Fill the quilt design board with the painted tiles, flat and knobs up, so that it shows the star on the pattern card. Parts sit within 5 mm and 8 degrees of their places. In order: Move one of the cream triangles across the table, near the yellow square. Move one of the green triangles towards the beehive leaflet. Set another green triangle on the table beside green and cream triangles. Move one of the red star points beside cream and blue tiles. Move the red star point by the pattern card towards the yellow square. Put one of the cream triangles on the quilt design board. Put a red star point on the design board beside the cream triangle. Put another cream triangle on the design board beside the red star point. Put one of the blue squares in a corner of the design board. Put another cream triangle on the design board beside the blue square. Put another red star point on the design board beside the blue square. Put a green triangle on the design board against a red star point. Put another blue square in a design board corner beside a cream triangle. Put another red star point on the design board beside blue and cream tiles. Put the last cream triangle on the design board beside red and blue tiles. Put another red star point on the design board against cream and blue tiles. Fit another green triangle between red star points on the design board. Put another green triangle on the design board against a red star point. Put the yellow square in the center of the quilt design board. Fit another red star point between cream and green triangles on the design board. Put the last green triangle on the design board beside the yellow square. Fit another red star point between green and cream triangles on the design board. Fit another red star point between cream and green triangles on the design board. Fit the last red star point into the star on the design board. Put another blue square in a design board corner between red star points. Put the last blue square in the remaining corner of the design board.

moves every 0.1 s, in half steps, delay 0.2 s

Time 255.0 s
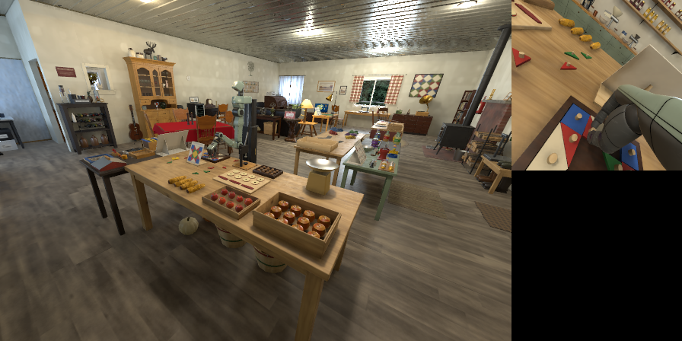C522 R384674774499600500439499421000t520541649i522567651m508553580r487550571e449660858

hold
Rt500503499i500498499
R500498500t500501500i500499500
Rt500499500i500501500
Rt500499500
Rt500499500i500501500
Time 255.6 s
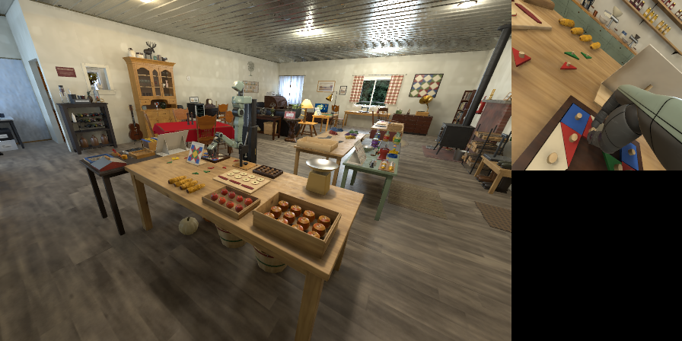C522 R384674775499600499439499421002t520540649i521569651m508553580r487550571e449660858

Rt500499500i500501500
R500498500t500495500i499505500
R500494500t500494500i499508499m500500503r500499504
R501474497t500496500m500501504r500499506
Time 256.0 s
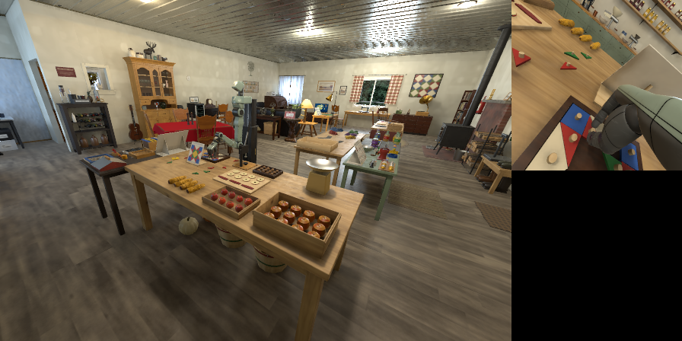C522 R384674775499600499439499421005t520538649i521570651m508553580r487550571e449660857

R502456490500504500500t500499500m500501504r500499506
R506456458500514500500t500502500i500501500m500500503r500500504
R509466426502524499500m500500503
R511482406502530499500r500500502
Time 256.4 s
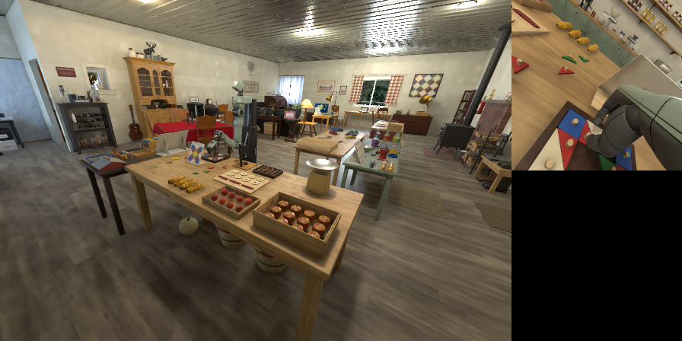C522 R385667771498600499435498424012t520534649i521577650m508554585r487549578e445659852

R512494399500532500500m500500502
R517498401498532501500
R520498402498530501500m500499502
R518500402498528501500
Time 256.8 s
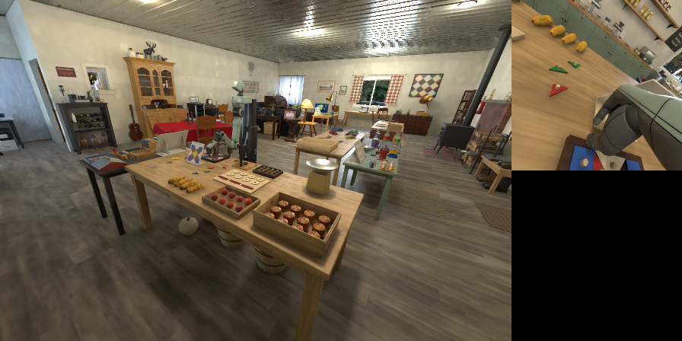C522 R388664749499600500419499442010t520536649i521577650m508554587r487548580e439656835

R513500400498530501500
R504498400498530501500m500500501
R496498401498530501500
R491500406497528499500
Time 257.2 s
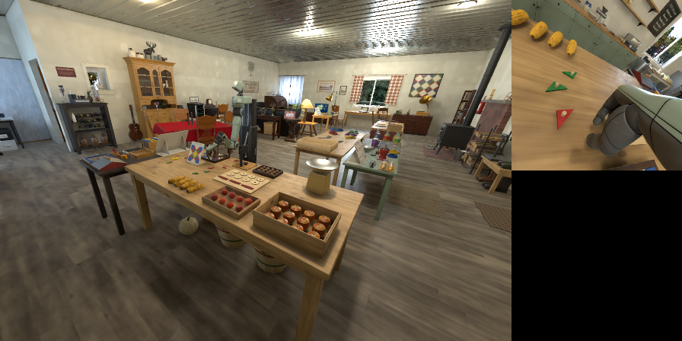C522 R390664727499600500408499462010t520536649i521577650m508553589r487549580e438649815

R489500411498526501500
R489500420498524501500
R491500430498522501500
R491502434498520501500
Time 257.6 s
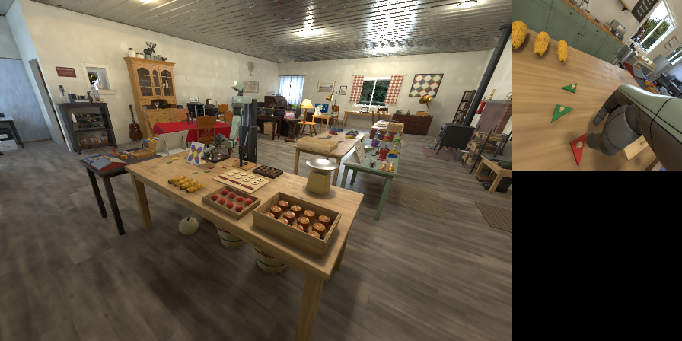C522 R388664708499600500402499482010t520536649i521577650m508553589r487549580e436637796

R490506439498518501500
R491510445497516499500
R492514451497514499500
R493522468498510501500
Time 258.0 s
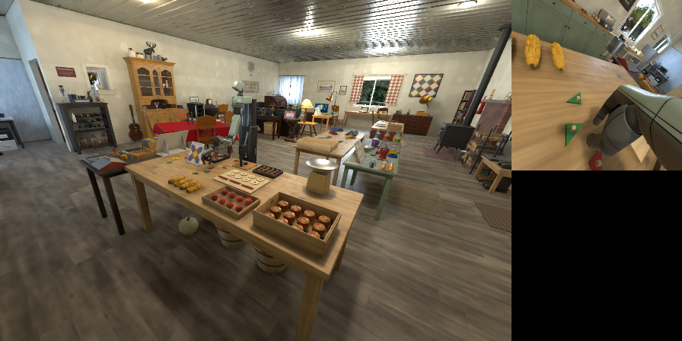C522 R386666694499600500400499496010t520536649i521577650m508553589r487549580e435623782

R495532489
R498526501
hold
hold
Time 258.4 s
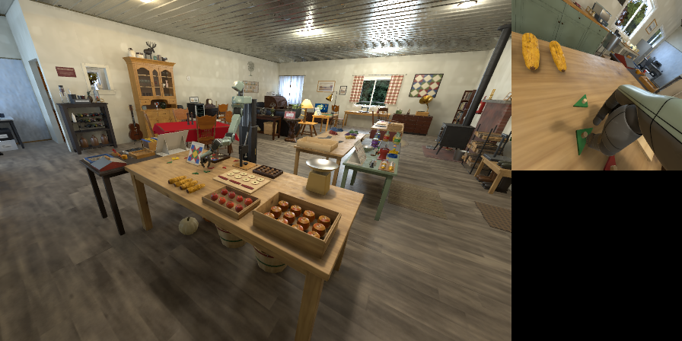C522 R386671690498600500400498501010t520536649i521577650m508553589r487549580e434618778

R497520499
R497540497
R497540497
R497530499
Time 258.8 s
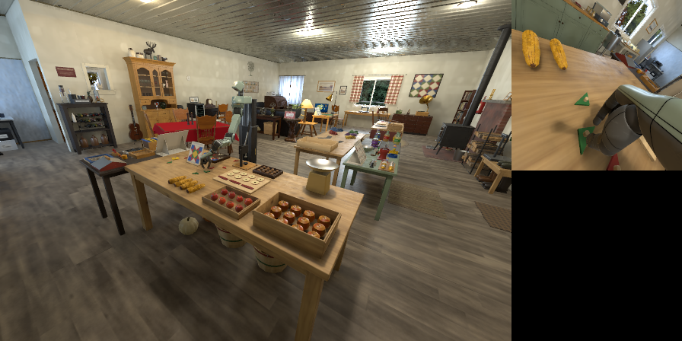C522 R385675690499600500400499501010t520536649i521577650m508553589r487549580e434618778

R501516502
hold
hold
hold
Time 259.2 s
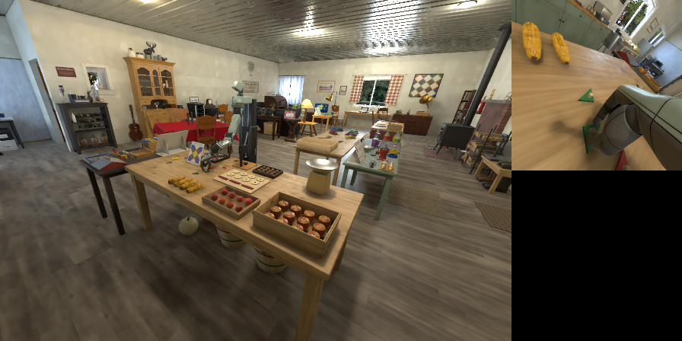C522 R385679690498600500400498501010t520536649i521577650m508553589r487549580e434618778

R500498500
hold
R500496500
hold
